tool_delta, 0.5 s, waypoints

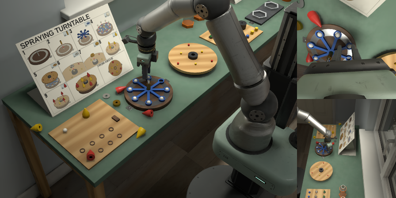R -3 922 1112, 0 100 0, 27 0 96, 31. Camera 978, 0 69 72, 100 -1 0

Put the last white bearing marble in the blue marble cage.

R569390484500500500499
